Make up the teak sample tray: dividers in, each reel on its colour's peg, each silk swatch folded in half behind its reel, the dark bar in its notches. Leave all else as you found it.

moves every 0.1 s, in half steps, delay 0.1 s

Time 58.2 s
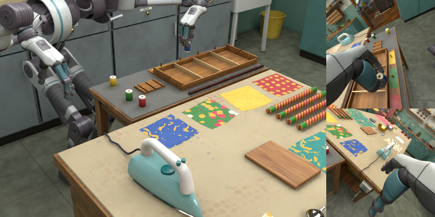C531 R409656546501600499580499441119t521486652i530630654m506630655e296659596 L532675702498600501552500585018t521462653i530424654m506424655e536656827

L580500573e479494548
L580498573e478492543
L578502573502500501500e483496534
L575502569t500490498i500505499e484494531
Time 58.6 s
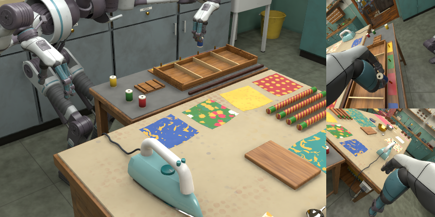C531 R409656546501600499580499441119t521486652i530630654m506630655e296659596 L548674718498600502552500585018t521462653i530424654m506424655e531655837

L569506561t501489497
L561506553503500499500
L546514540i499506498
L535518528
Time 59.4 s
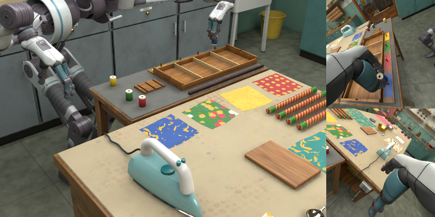C531 R409656546501600500580499441119t521486652i530630654m506630655e296659596 L564680732497600503552499585018t522463653i530424654m506424655e528656842

hold
hold
hold
L500502500
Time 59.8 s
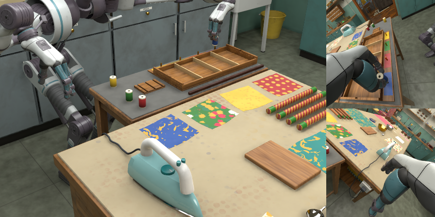C531 R409656546501600500580499441119t521486652i530630654m506630655e296659596 L565680733498600503552499585018t522463653i530424654m506424655e528656842

L500504500499500497500
L501504498499500496500
L500502500
L500504500
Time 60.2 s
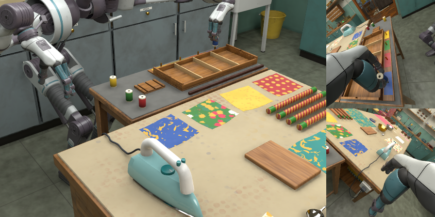C531 R409656546501600500580499441119t521486652i530630654m506630655e296659596 L565681733500600503552498585018t522463653i530424654m506424655e528656843

L500510500
L500512500
L500512500
L500510500
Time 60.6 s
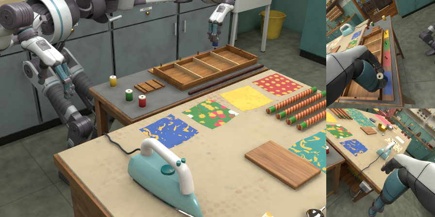C531 R409656546501600500580499441119t521486652i530630654m506630655e296659596 L565683733500600503552498585018t522463653i530424654m506424655e527656843

L500510500
hold
hold
hold
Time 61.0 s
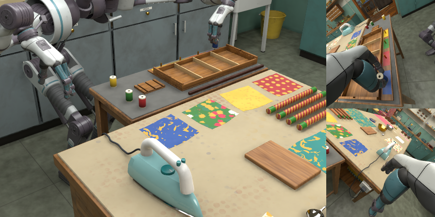C531 R409656546501600500580499441119t521486652i530630654m506630655e296659596 L565684733500600503552498585018t522463653i530424654m506424655e527657843

L498502499
hold
L500506500
L500510500
L500514500
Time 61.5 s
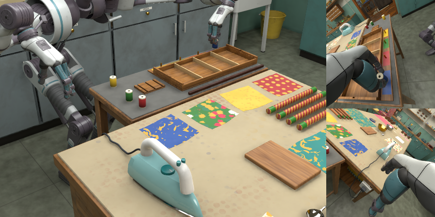C531 R409656546501600500580499441119t521486652i530630654m506630655e296659596 L565685733500600503552498585018t522463653i530424654m506424655e527657843

L500514500
L500512500e499494502
L500510500
L500506500
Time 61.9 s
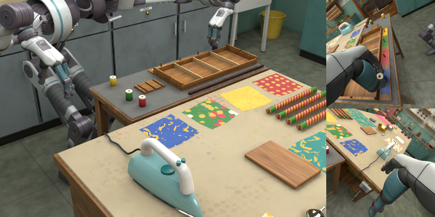C531 R409656546501600500580499441119t521486652i530630654m506630655e296659596 L565688732500600503552498585018t522463653i530424654m506424655e527656844

L500504500
hold
hold
L500502500t500496499i500502499m500503499
Lt500501500i500501500m500501500
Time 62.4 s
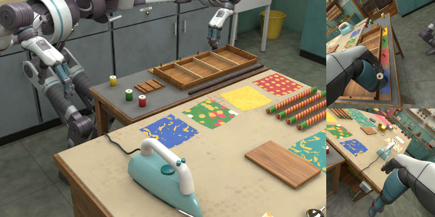C531 R409656546501600500580499441119t521486652i530630654m506630655e296659596 L565689732500600503552498585018t522463653i530424654m506424655e527657844

Li500499500m500499500
hold
Lt500501500i500498500m500498500
Lm500498500
Lt500505500i500495500m500494500
Lt500508500i500491500m500489499
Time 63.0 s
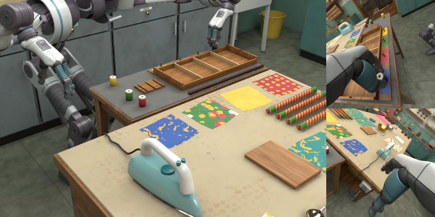C531 R409656546501600500580499441119t521486652i530630654m506630655e296659596 L565689732500600503552498585023t522465653i530421654m505422655e527657844

Lt500510500i500489500m500488499
Lt500506500m500492500
hold
hold
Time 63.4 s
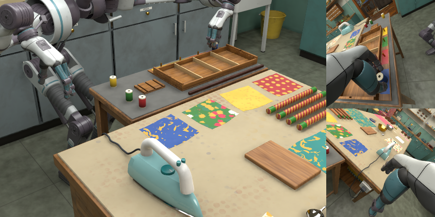C531 R409656546501600500580499441119t521486652i530630654m506630655e296659596 L565689732500600503552498585044t522474653i530410654m505409655e527657844

Li499500500
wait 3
L500494500t500501500i500499500
L500488500
L499478497
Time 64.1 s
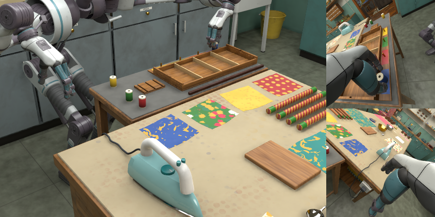C531 R409656546501600500580499441119t521486652i530630654m506630655e296659596 L565688733500600503552498585045t522475653i530409654m505409655e527656844

L498472493
L491468482
L482470469
L471476451
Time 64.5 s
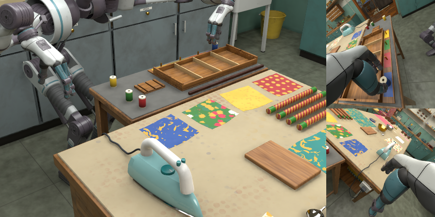C531 R409656546501600500580499441119t521486652i530630654m506630655e296659596 L563682729500600503552498585046t522475653i530409654m505409655e528656841

L462484434
L453492416498500499500e525502453
L447498408
L445498407
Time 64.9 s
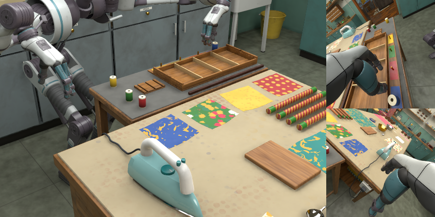C531 R409656546501600500580499441119t521486652i530630654m506630655e296659596 L554679713500600502552498585046t522476653i530409654m505409655e533657832

L443500407
L446498405e527506429
L446498405e525504426
L446498405e523502426
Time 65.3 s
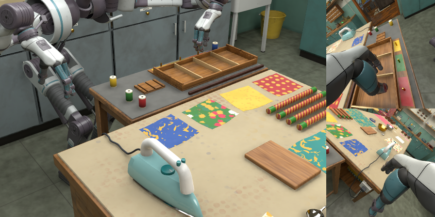C531 R410656546501600500580499441119t521486652i530630654m506630655e296658596 L543679694500600503552498585046t522476653i530409654m505409655e539658817

L445500407e521504425
L445498407e519500424
L448498406e517502419
L446498405e514502416
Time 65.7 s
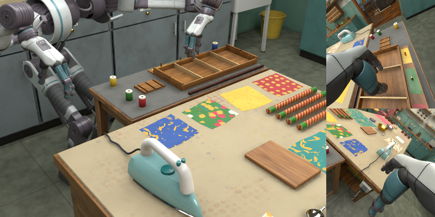C531 R409656546500600500580499441119t521486652i530630654m506630655e296659596 L531679674500600503552498585046t522476653i530409654m505409655e544658800

L446498405496500499500e510500413
L445500407e507498416
L445500407e504500413
L446498405e500498406
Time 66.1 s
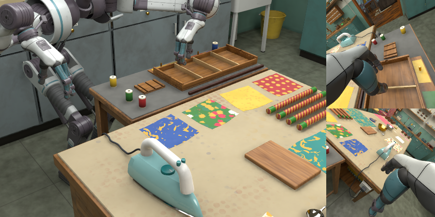C531 R409656546500600500580499441119t521486652i530630654m506630655e296658596 L520678655500600502552498585046t522476653i530409654m505409655e545658781

L446498405e496496405
L446498405e493494408
L445500407e489494408
L447500408e486494412
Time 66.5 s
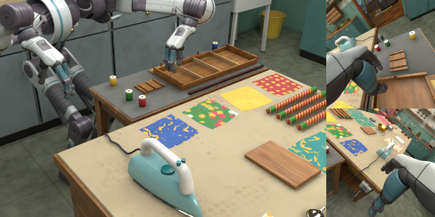C531 R409656546500600500580499441119t521486652i530630654m506630655e296658596 L509678635500600502552498585046t522476653i530409654m505409655e544657761

L448498406e481492408
L448498406e477492407
L445498407496500501500e474492410
L448500412e472492416
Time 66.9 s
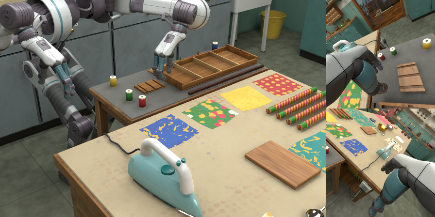C531 R409656546500600500580499441119t521486652i530630654m506630655e296658596 L498678616500600501552499585046t522476653i530409654m505409655e539655741

L450502419
L452508433
L454512446
L459516458
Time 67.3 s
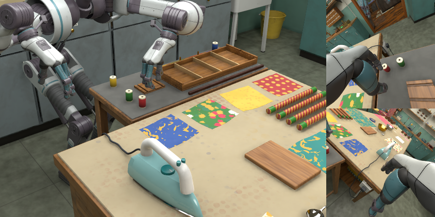C531 R409656546501600500580499441119t521486652i530630654m506630655e296659596 L488679601500600501552500585046t522476653i530409654m505409655e533654727

L463516465e483500467
L467516473
L469512478
L478510485
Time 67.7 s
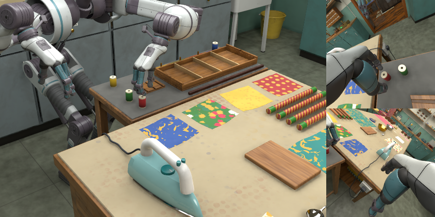C531 R409656546501600500580499441119t521486652i530630654m506630655e296659596 L480682595500600500552500585046t522476653i530409654m505409655e530655720

L487506489
hold
hold
L500500500
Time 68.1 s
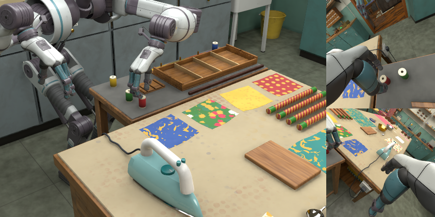C531 R409656546501600500580499441119t521486652i530630654m506630655e296659596 L479683594500600500552500585046t522476653i530409654m505409655e529655719

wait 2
L500502500
L500506500
L501510498
L501516498
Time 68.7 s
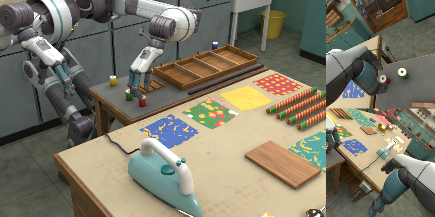C531 R409656546501600500580499441119t521486652i530630654m506630655e296659596 L478684594500600500552500585046t522476653i530409654m505409655e529656719

L499520497
L498522499
L498518499
L500516500
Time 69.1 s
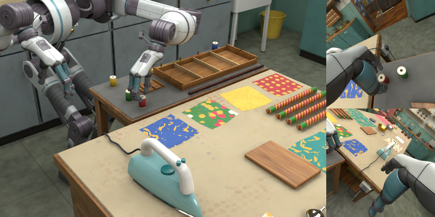C531 R409656546501600500580499441119t521486652i530630654m506630655e296659596 L478688593500600500552500585046t522476653i530409654m505409655e529658719

L500512500
L500508500
hold
hold
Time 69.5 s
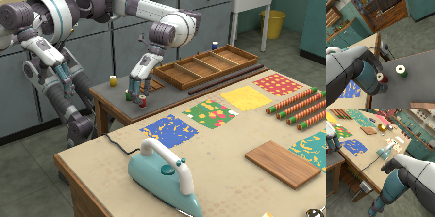C531 R409656546501600500580499441119t521486652i530630654m506630655e296659596 L478690593500600500552500585046t522476653i530409654m505409655e528659719

hold
Lt500496500i500503500m500504500
Lt500495500i500504500m500506500
Lt500495500i500504500m500506500
Lt500496500i500504500m500506499
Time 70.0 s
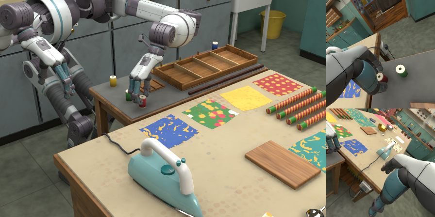C531 R409656546501600500580499441119t521486652i530630654m506630655e296659596 L478690593500600500552500585037t522471653i529413654m505415655e528659719

Lt499496500i500504500m500506499
Lt499496500i500504500m500506500
Lt500496500i500504500
Lt500496500i500504500m500505500
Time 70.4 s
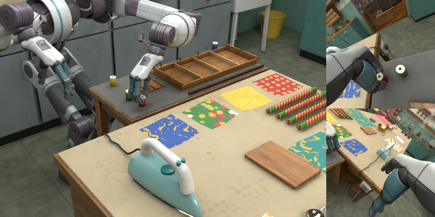C531 R409656546501600500580499441119t521486652i530630654m506630655e296659596 L478690593500600500552500585027t521467653i529417654m505421655e528659719

Lt500496500i500504500m500505500
Lt500495500i500504500m500505500
Lt500501500i500504500m501500500
Li500504500
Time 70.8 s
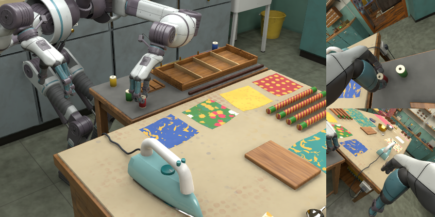C531 R409656546501600500580499441119t521486652i530630654m506630655e296659596 L478690593500600500552500585021t522465654i529422654m505424655e528659719

Lt500501499i500505500
Li500505500
Lt500493499i500501499m500502499
Lt501490499i500501499m500503499
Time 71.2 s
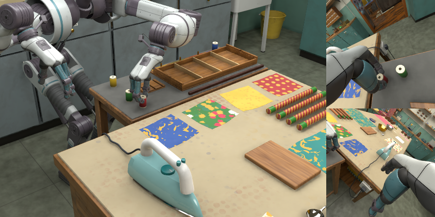C531 R409656546501600500580499441119t521486652i530630654m506630655e296659596 L478690593500600500552500585021t521466653i529426655m506424655e528659719

Lt500492499i500500499
Lt500493499i500503499
Lt500493498m500504498
Lt500492498i500504499
hold
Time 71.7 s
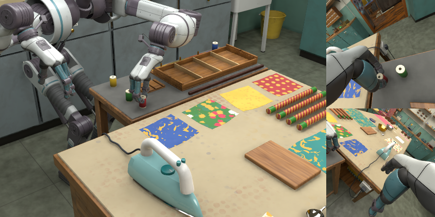C531 R409656546501600500580499441119t521486652i530630654m506630655e296659596 L478690593500600500552500585019t522463653i530425654m506424655e528659719

hold
L500498500
L500492500
L500482500
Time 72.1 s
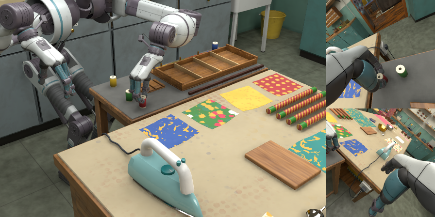C531 R409656546501600500580499441119t521486652i530630654m506630655e296659596 L478690593500600500552500585018t522463653i530425654m506423654e528659719

L501472503e503476499
L503464503
L507458511
L510458520
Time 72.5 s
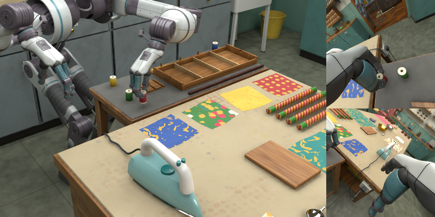C531 R409656546501600500580499441119t521486652i530630654m506630655e296659596 L479683594500600500552500585018t522463653i530425654m506423654e529655719

L520460538
L529470555
L540482573e533496567
L545494585t500491498i500505499m500505499e537500583
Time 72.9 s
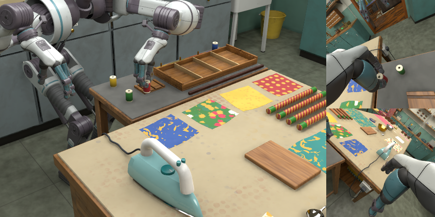C531 R409656546501600500580499441119t521486652i530630654m506630655e296659596 L484676605500600499552501585018t522463653i530425654m506423654e534653729

L549498591t500490497i500506498m500505498
L550500593t500489497
L550500595
L550500595m500505498e525506594
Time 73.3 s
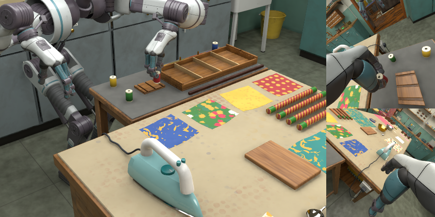C531 R409656546501600500580499441119t521486652i530630654m506630655e296659596 L494676624500600499552501585018t522463653i530426654m506424654e541655748

L550502595e521502595
L550500595e516504595
L550500595e512506596
L550500593e507506597
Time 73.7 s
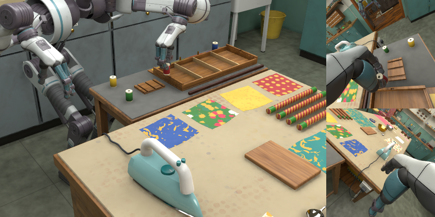C531 R409656546501600500580499441119t521486652i530630654m506630655e296659596 L504676643500600499552501585018t522463653i530426654m506424654e545656769

L550500593e504504595
L550500595e499504596
L550500595e495504595
L550500593e492502594
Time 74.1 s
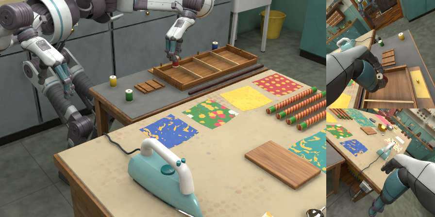C531 R409656546501600500580499441119t521486652i530630654m506630655e296659596 L515676663500600499552501585018t522463653i530426654m505424654e545657789

L550500593e488500593
L550500595e484500591
L552500596e480498590
L550500595e477496587
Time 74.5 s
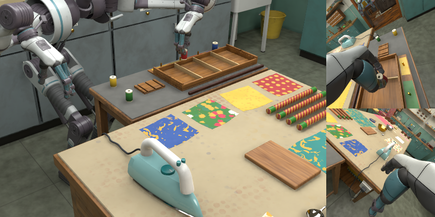C531 R409656546501600500580499441119t521486652i530630654m506630655e296659596 L525676682500600499552501585018t522463653i530426654m505424654e542658809

L550500593e474494582
L550500593e472494583
L548502588e472494577
L544504581e473494565
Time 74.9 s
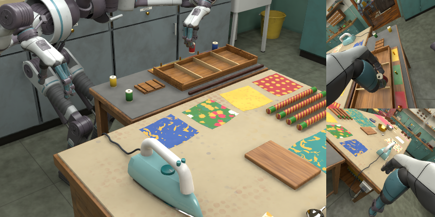C531 R409656546501600500580499441119t521486652i530630654m506630655e296659596 L535676701500600499552501585018t522463653i530426654m505424654e536657827

L536508566e476496551
L528514551e479498540
L518516535
L512520523t499493498i500503499
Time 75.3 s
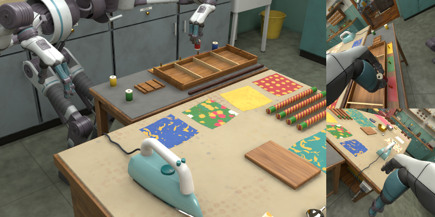C531 R409656547501600500580499441119t521486652i530630654m506630655e296659596 L541678713500600499552501585018t522463653i530426654m505424654e531656836

L508516513
L506510508
L503504505
L501502503
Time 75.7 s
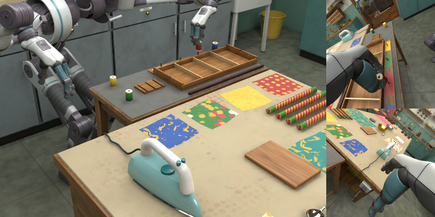C531 R409656546501600500580499441119t521486652i530630654m506630655e296659596 L542680715500600499552501585018t521463653i530426654m505424654e530657838

hold
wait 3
L497502501
hold
L497504501
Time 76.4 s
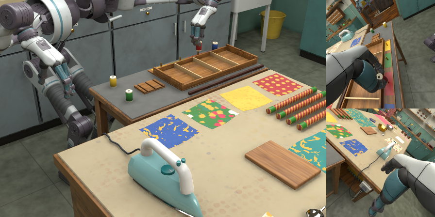C531 R409656546501600500580499441119t521486652i530630654m506630655e296659596 L542681715500600500552500585018t521463653i530426654m505424654e530657839

L498506499
L498508499
L500508500
L500510500
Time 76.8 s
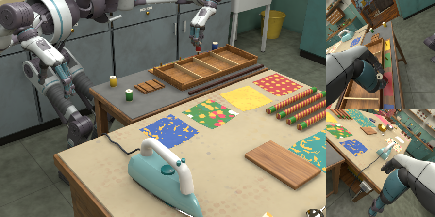C531 R409656546501600500580499441119t521486652i530630654m506630655e296659596 L542682715500600500552500585018t521463653i530426654m505424654e530657839

L500510500
L500510500
L500512500
L500514500
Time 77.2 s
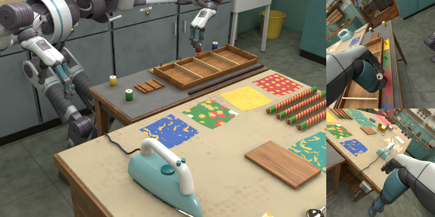C531 R409656546501600500580499441119t521486652i530630654m506630655e296659596 L542684715500600500552500585018t521463653i530426654m505424654e529658839

L500514500
L500514500
L500516500
L500516500
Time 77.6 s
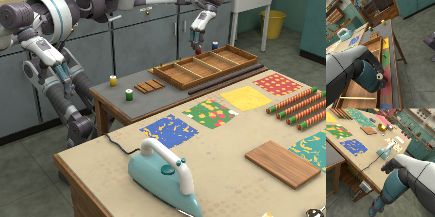C531 R409656546501600500580499441119t521486652i530630654m506630655e296659596 L542687715500600500552500585018t521463653i530426654m505424654e529659840

hold
hold
L500500500
hold
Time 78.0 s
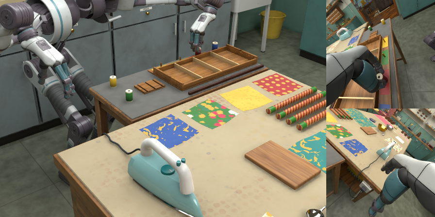C531 R409656546501600500580499441119t521486652i530630654m506630655e296659596 L542689715500600500552500585018t521463653i530426654m505424654e529659840

Lt500494499i500502499m501503499
Lt500498500i500501500m500501500
Lt500501500i500499500m500499500
hold
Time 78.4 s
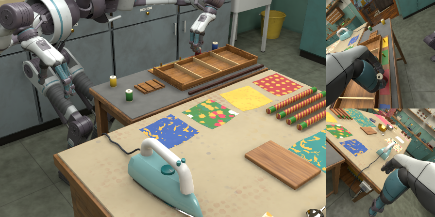C531 R409656546501600500580499441119t521486652i530630654m506630655e296659596 L542689715500600500552500585021t521465653i530425654m506423655e529659840

Lt500501500i500499500m500499500
Lt500501500i500499500m500499500
Lt500503500i500497500m500497500
Lt500507500i500492500m500492500
Lt500509500i500488501m500489500
Li500489501m500491500
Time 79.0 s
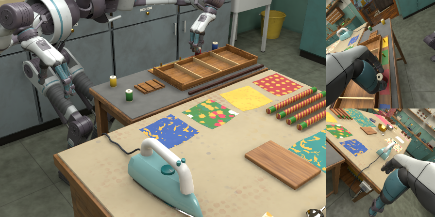C531 R409656546501600500580499441119t521486652i530630654m506630655e296659596 L542689715500600500552500585035t521471653i530417654m506415655e529659840

Lt500503500
hold
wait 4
L500496500t500501500i500499500m500499500
L500490500
